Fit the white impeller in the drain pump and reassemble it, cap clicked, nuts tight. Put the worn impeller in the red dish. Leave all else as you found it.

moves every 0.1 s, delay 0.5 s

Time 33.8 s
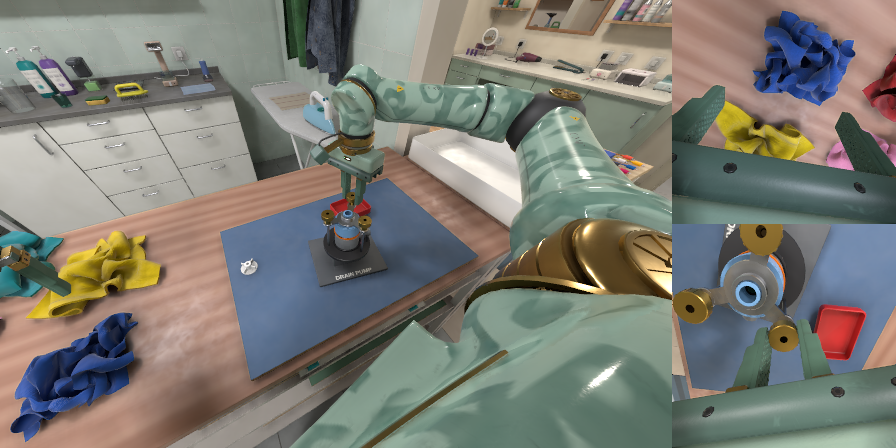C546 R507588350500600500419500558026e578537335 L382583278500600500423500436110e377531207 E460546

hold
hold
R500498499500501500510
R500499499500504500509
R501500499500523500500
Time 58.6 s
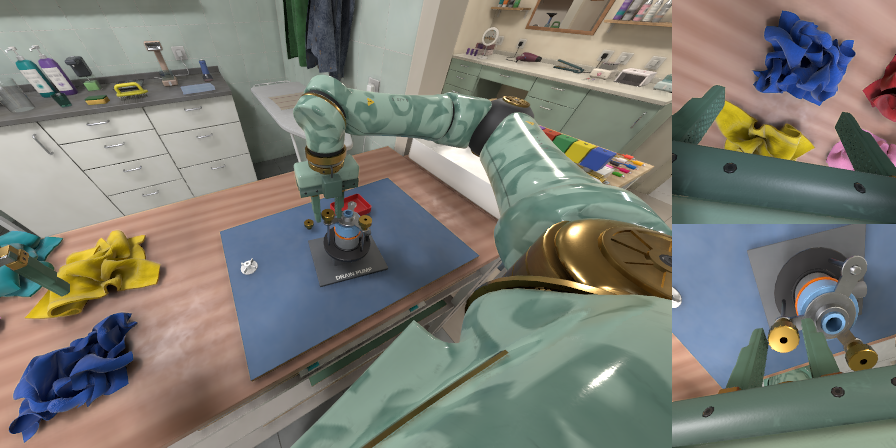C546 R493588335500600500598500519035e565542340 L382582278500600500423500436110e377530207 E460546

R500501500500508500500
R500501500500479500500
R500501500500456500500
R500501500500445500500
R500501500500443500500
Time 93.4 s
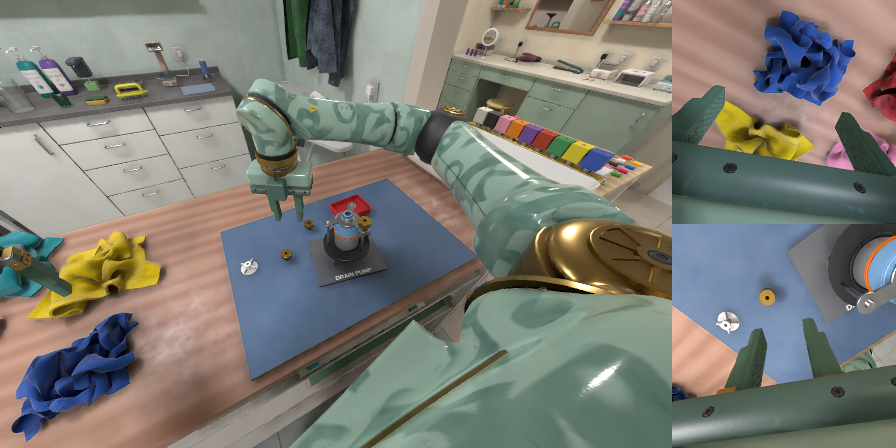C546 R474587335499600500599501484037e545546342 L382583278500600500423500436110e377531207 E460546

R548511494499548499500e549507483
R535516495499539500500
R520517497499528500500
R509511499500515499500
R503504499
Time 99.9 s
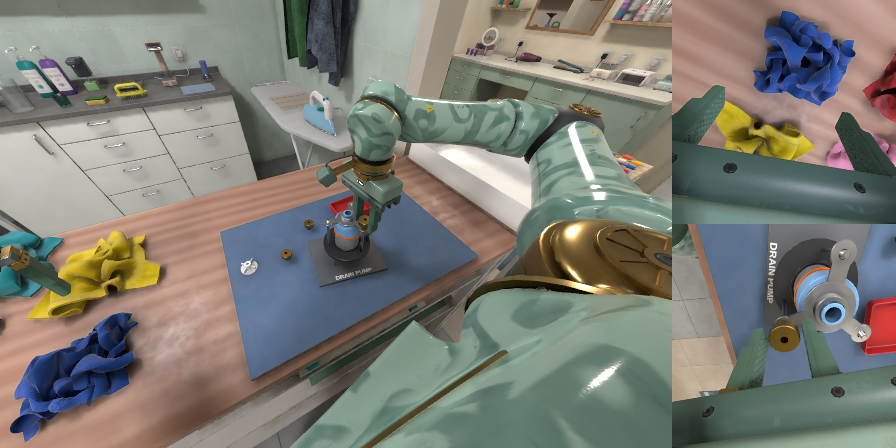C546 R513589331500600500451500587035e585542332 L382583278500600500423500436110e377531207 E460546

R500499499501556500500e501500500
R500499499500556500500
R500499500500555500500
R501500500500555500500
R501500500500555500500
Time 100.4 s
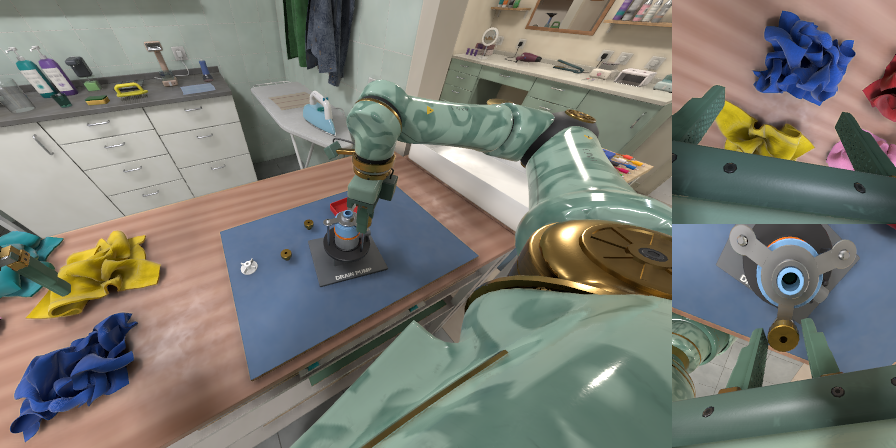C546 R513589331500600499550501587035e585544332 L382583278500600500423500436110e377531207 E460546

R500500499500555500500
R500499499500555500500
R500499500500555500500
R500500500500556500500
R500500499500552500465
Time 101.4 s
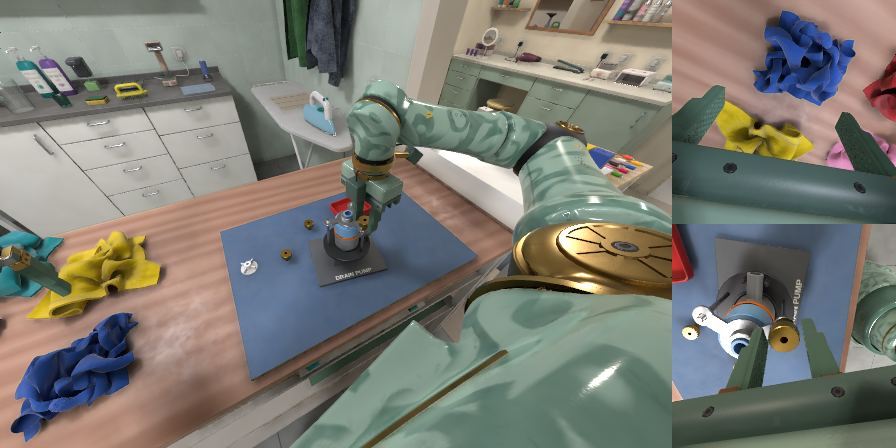C546 R513589331500600499551500414035e584548332 L382583278500600500423500436110e377531207 E460546

R501500499500443500500
R501500499500443500500
R501500499500444500500
R500500499500445500500
R500500499500445500500
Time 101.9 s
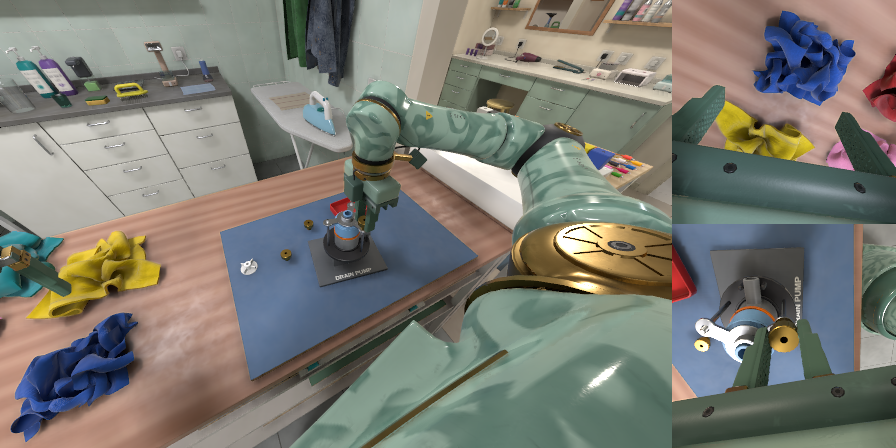C546 R513589331500600500554500416027e584549332 L382583278500600500423500436110e377531207 E460546

R501500499500444500500
R501500499500444500500
R501500499500445500500e502493499
R501500499500445500500
R501500499500444500500
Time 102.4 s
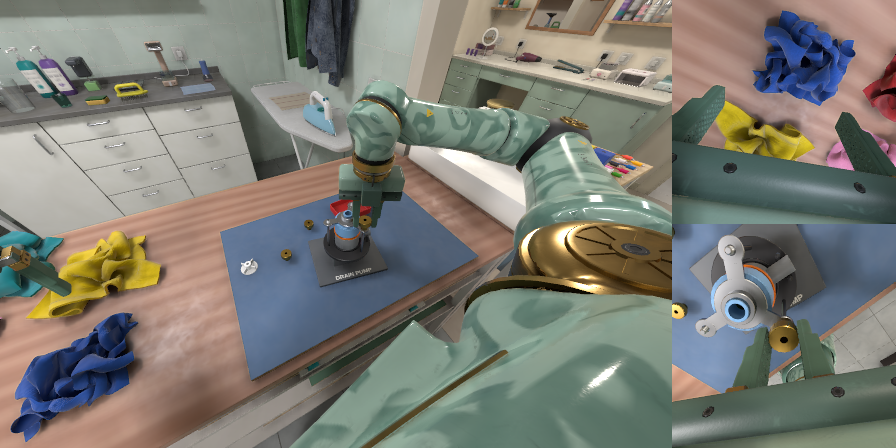C546 R513589331500600500600500505027e585546332 L382583278500600500423500436110e377531207 E460546

R501500499500444500500
R501500499500444500500
R501500500500445500500
R501500500500445500500
R501500500500445500500
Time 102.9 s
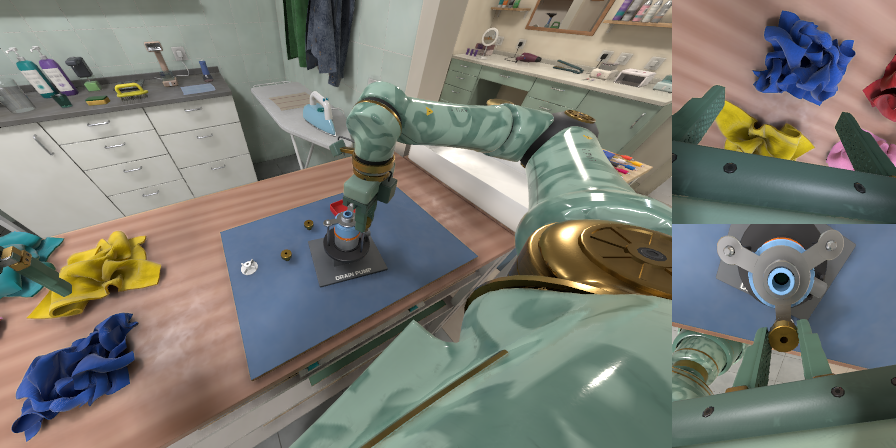C546 R513589331500600500547500588027e585544332 L382583279500600500423500436110e377531207 E460546

R501500500500445500500
R501500500500445500500
R501500500500444500500
R501500500500445500500
R501500500500445500500
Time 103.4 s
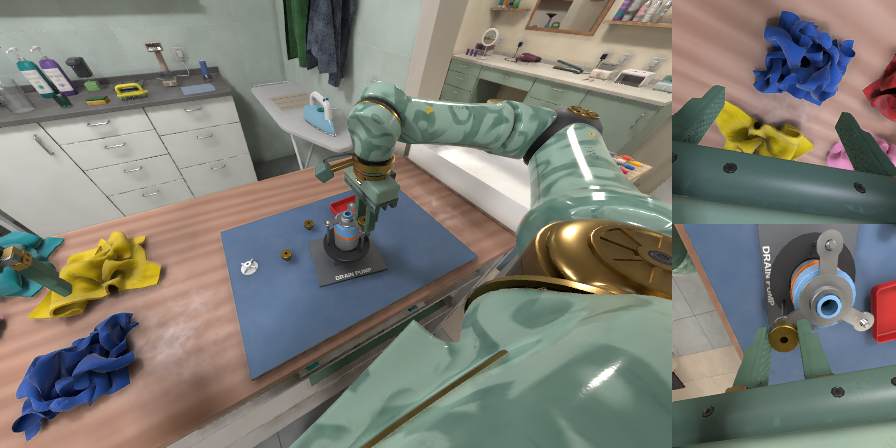C546 R513589331500600500447500585027e585543332 L382583279500600500423500436110e377531207 E460546

R501500500500449500510
R501500500500468500508
R500501500500492500500
R500500499500521500500
R500499499500544500500
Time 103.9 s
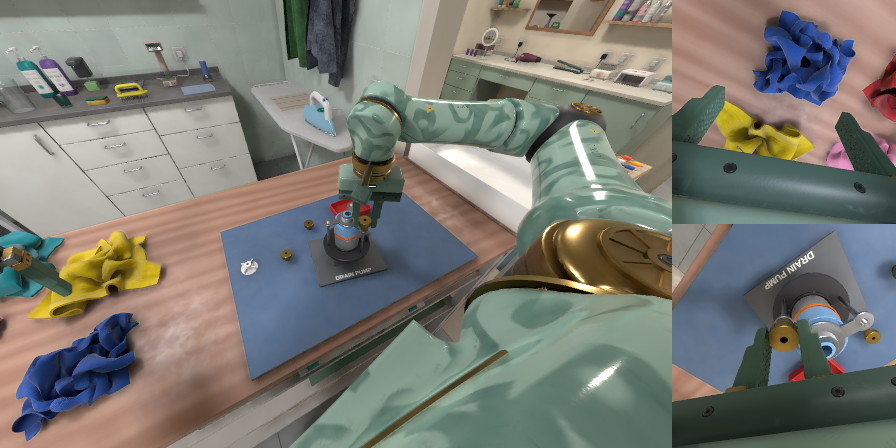C546 R513589331500600500400500497027e585541331 L382583279500600500423500436110e377531207 E460546

R500499499500554500500e501498500
R500500500500555500500
R500499500500555500500
R500499500500556500500
R500500499500556500500
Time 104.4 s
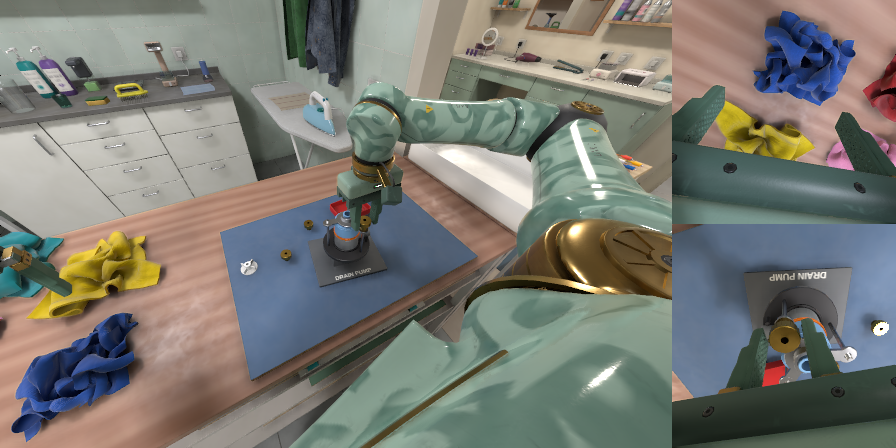C546 R513589331500600500407499463035e585541331 L382583279500600500423500436110e377531207 E460546

R501500499500556500500
R501499500501555500500
R500499500501555500500
R500500499500555500500
R500500499500556500500
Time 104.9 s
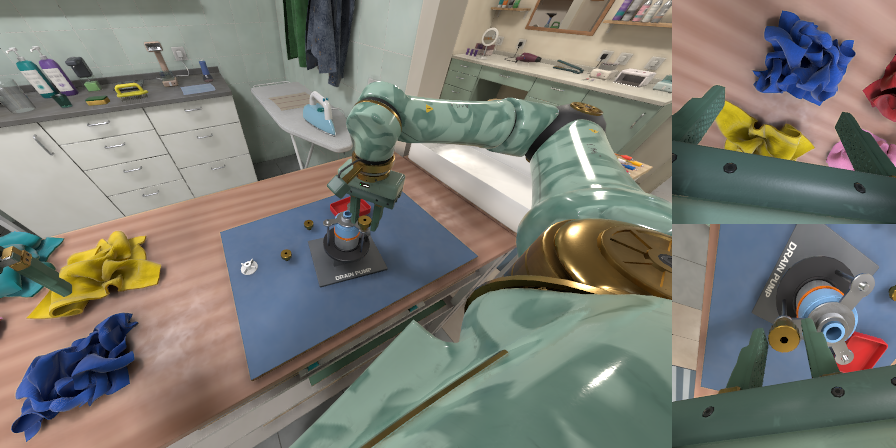C546 R513589331500600499420500560035e585542331 L382583278500600500423500436110e377531207 E460546

R500499500500555500500
R500499500500555500500
R500500500500556500500
R501500499500555500500
R501499499501555500500e501500500
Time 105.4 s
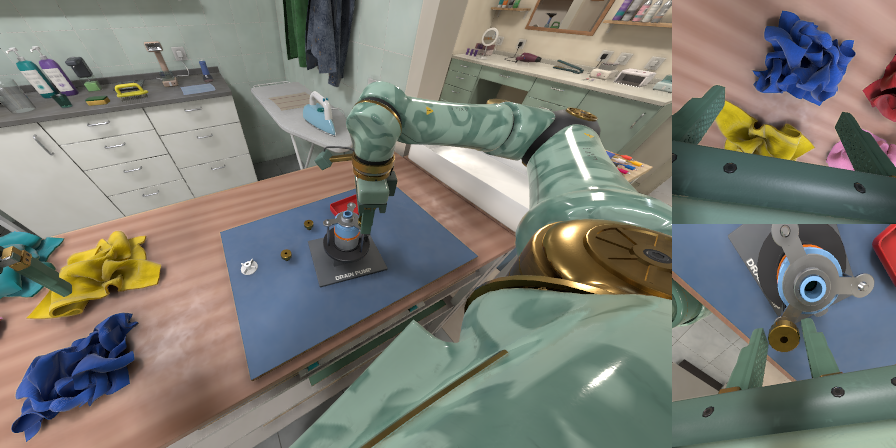C546 R513589331500600500511500599035e585544332 L382583278500600500423500436110e377531207 E460546

R500499500501555500500
R500499500500555500500
R500500499500556500500
R500500499500556500500
R500500500500551500500
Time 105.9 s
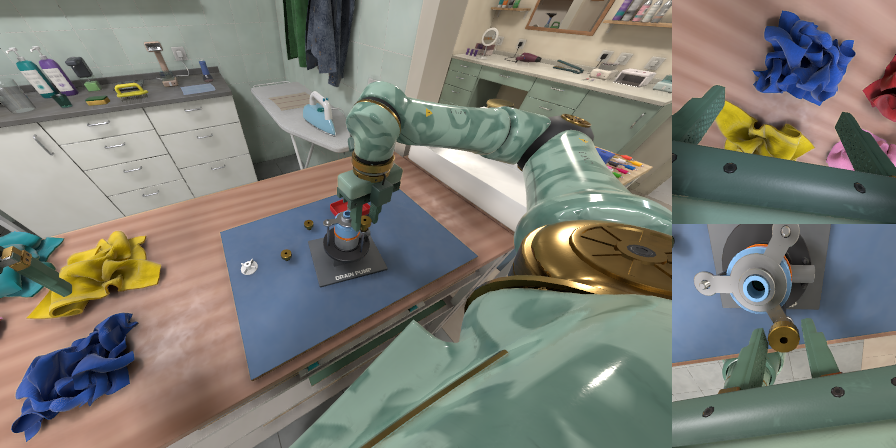C546 R513589331500600499591501541035e585546332 L382583278500600500423500436110e377531207 E460546

R500500500500532500500
hold
hold
R501499499500500500500
hold
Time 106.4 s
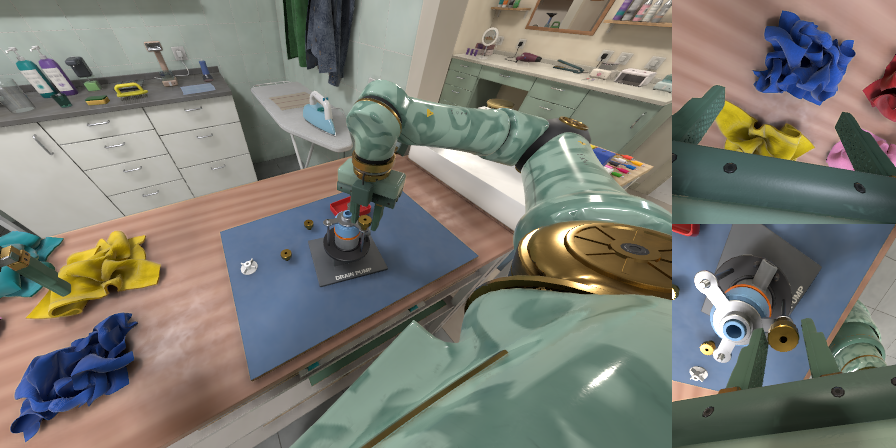C546 R513588330500600500581500442035e584547332 L382583278500600500423500436110e377531207 E460546

hold
R500500500500500500465
R500501500500496500500
R500501499500476500500
R500501499500456500500
R500501499500447500500
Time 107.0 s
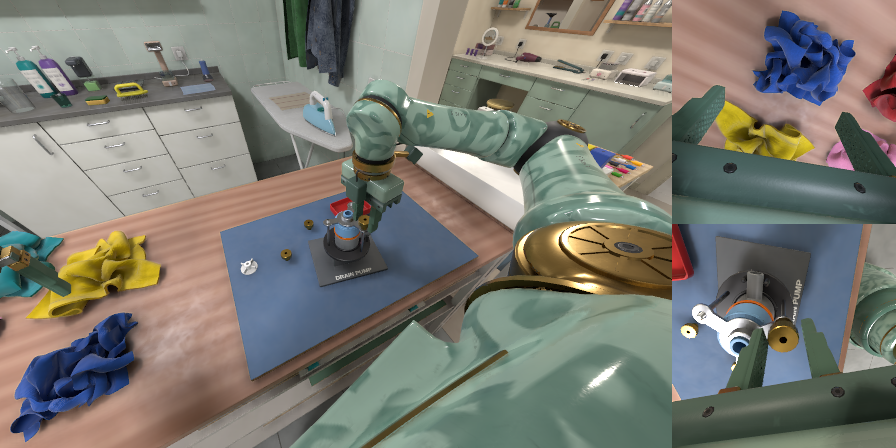C546 R513588330500600500561500421035e584548332 L382583278500600500423500436110e377531207 E460546

R500501499500444500500
R500501499500443500500
R501501499500444499500
R501501499500444499500
R501501499500444499500
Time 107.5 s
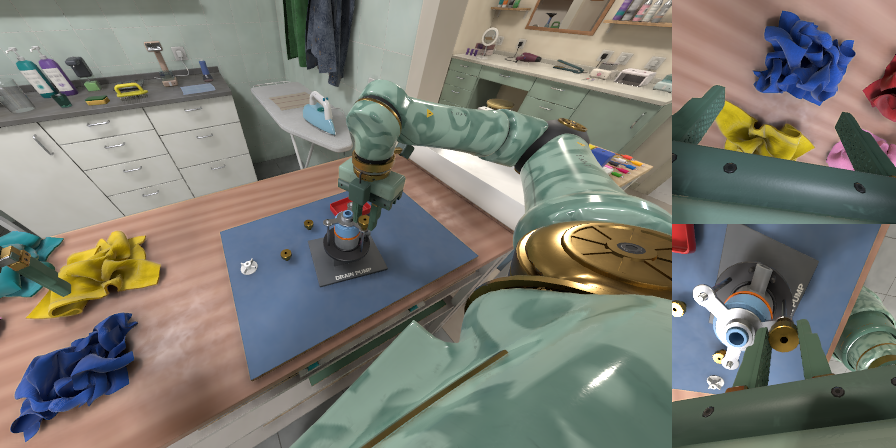C546 R513588331500600500584500446027e584547332 L382583278500600500423500436110e377531207 E460546

R501500499500444499500
R501500499500445499500
R501500499500445499500
R501500499500445499500
R501500499500444499500
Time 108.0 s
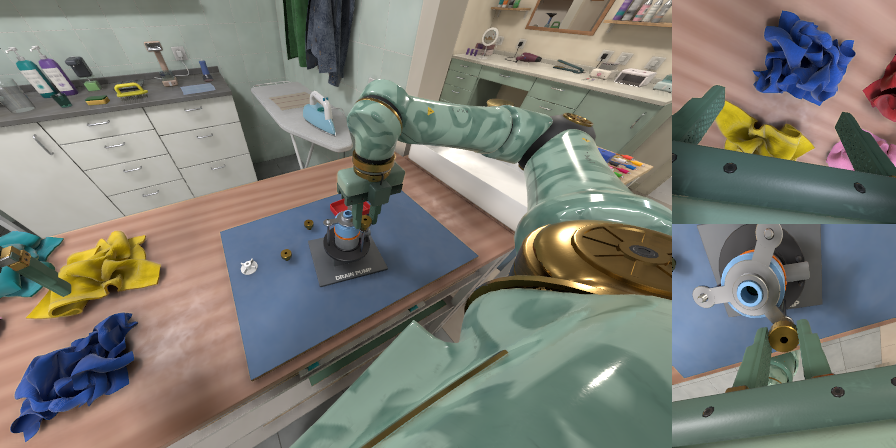C546 R513588331499600500589501545027e585545331 L382583278500600500423500436110e377531207 E460546

R501500500500444499500
R501500500500445500500
R501500500500445500500e500495500
R501500500500445500500
R501500500500444500500
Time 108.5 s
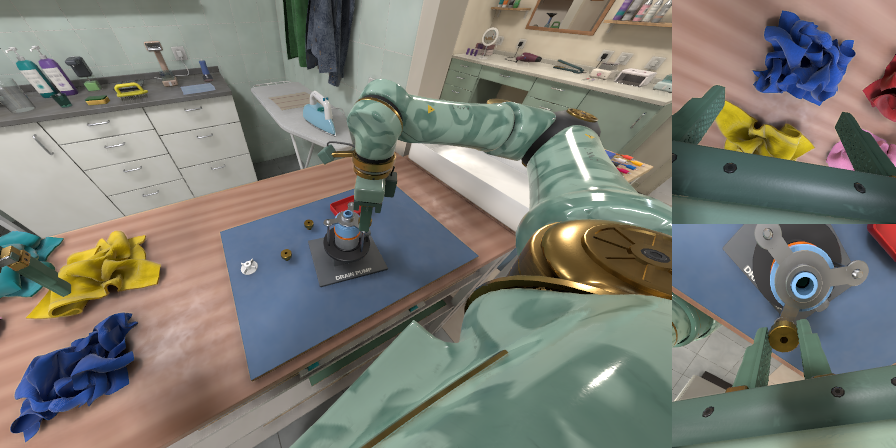C546 R513588331499600500507500600027e585543331 L382583278500600500423500436110e377531207 E460546

R501500500500444500500
R501500500500445500500
R500500500500445500500
R500500500500448500510
R500501500500468500508
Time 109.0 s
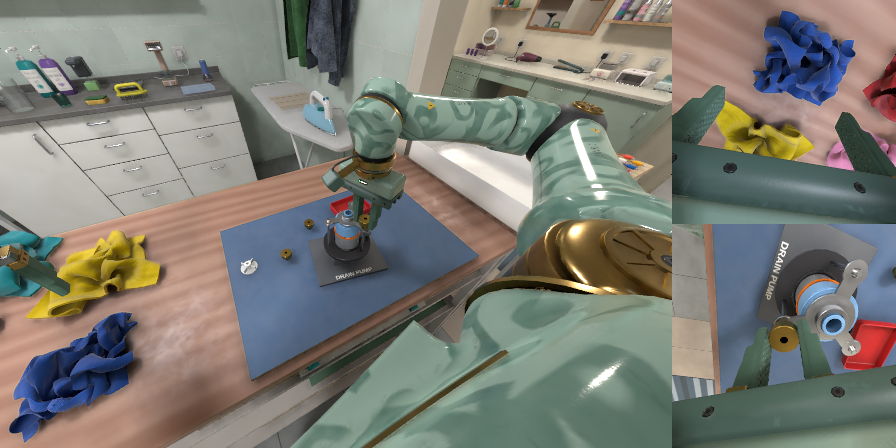C546 R513588330500600500418500557027e585541331 L382582278500600500423500436110e377530207 E460546

R500501500500492500500
R501500500500521500500
R501499500500544500500e502497499
R500499499500554500500
R500499499500555500500
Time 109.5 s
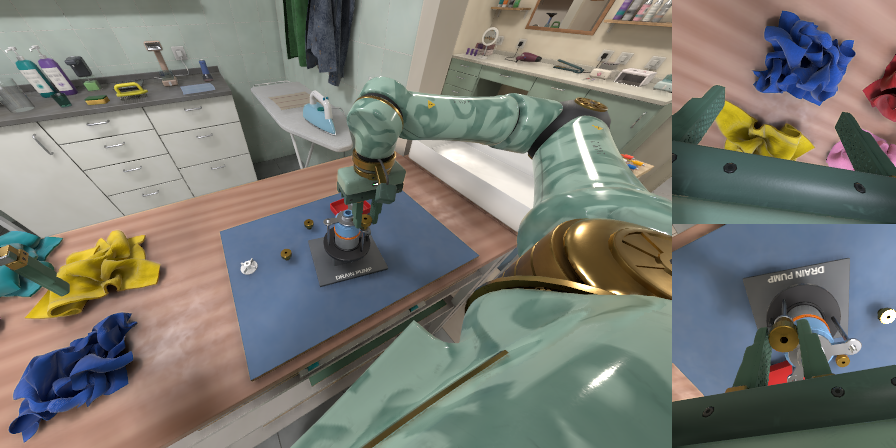C546 R513588330500600500409500459035e585540331 L382582278500600500423500436110e377530207 E460546

R500500500500556500500
R500500500500556500500
R500500499501556500500
R500499499501555500500
R500499500500555500500
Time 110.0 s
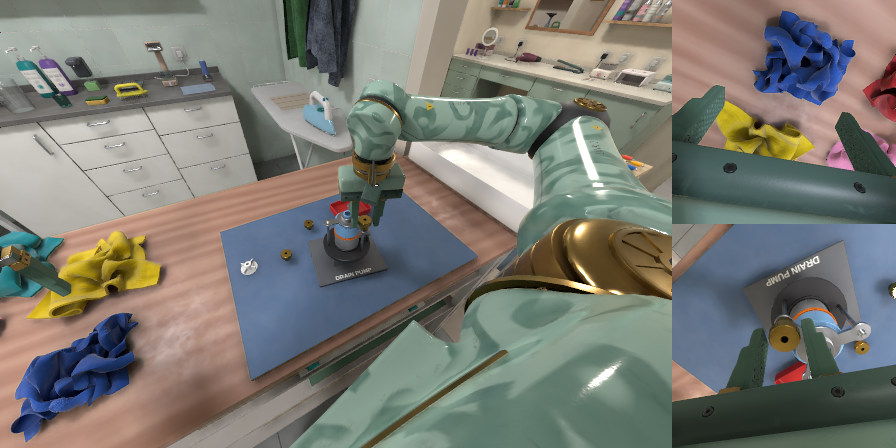C546 R513589331500600500400500502035e585540331 L382583278500600500423500436110e377531207 E460546

R501500500500555500500
R501500499500555500500
R500499499501555500500
R500499500501555500500
R500500500500555500500
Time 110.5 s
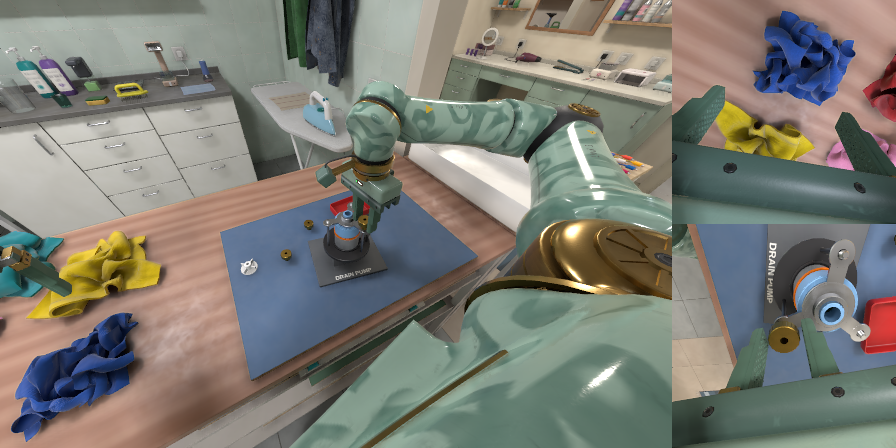C546 R513589331500600500451500587035e585542332 L382583278500600500423500436110e377531207 E460546

R501500500500556500500
R500499499500555500500
R500499499501555500500
R500500500501556500500e501500500
R500500500500556500500
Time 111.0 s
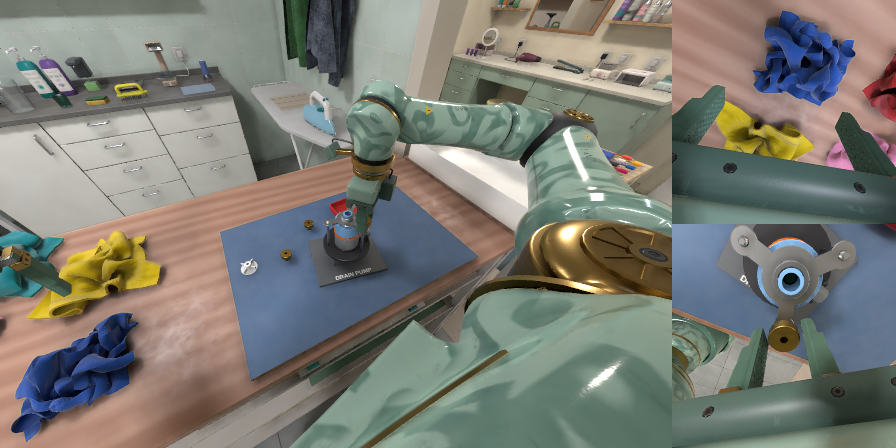C546 R513589331500600500550500587035e585544332 L382583278500600500423500436110e377531207 E460546

R501499500500555500500
R501499499500555500500
R500499499500551500466
R500500499500532500500
R500501499500508500500
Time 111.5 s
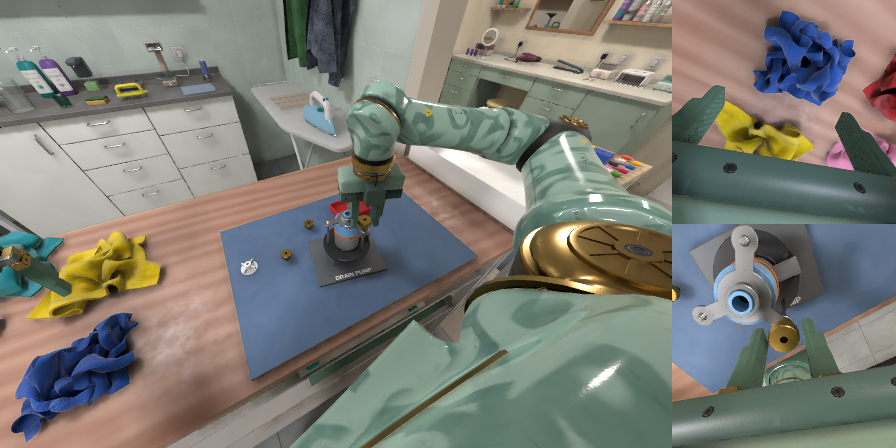C546 R513589331500600500600500501035e584546332 L382583278500600500423500436110e377531207 E460546

R500501499500479500500
R500501499500456500500
R500501499500445500500
R500501499500443500500
R500501499500444500500
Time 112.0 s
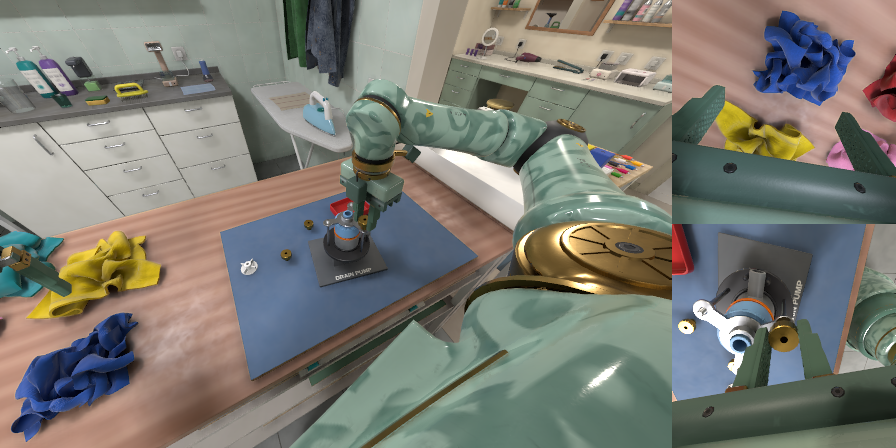C546 R513588331500600500563500422027e584548332 L382583278500600500423500436110e377531207 E460546

R500501499500444500500
R501501499500443500500
R501501499500443500500
R501501499500443500500
R501501499500443500500
